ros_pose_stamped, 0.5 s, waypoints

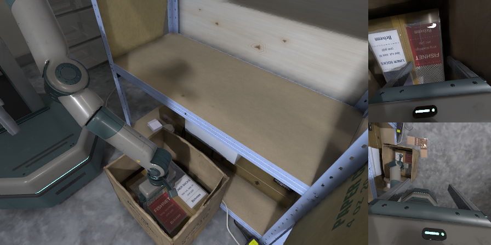R 656 -71 779, 0 0 -100, 0 -100 0, 128. L 644 196 166, -3 -10 -99, -4 -99 10, 117. Camera 946 17 979, -46 50 -73, 74 68 0
right_pose: {position: {x: 0.6562, y: -0.0710, z: 0.7793}, orientation: {x: 1.000, y: 0.000, z: -0.001, w: 0.000}}
right_gripper: {position: 0.1280}
left_pose: {position: {x: 0.6442, y: 0.1957, z: 0.1663}, orientation: {x: 0.998, y: -0.020, z: -0.015, w: 0.049}}
left_gripper: {position: 0.1172}

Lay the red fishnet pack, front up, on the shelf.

right_pose: {position: {x: 0.6553, y: -0.0704, z: 0.7795}, orientation: {x: 1.000, y: 0.000, z: 0.000, w: 0.000}}
left_pose: {position: {x: 0.6429, y: 0.1959, z: 0.1644}, orientation: {x: 0.999, y: -0.020, z: -0.015, w: 0.039}}
left_gripper: {position: 0.1132}
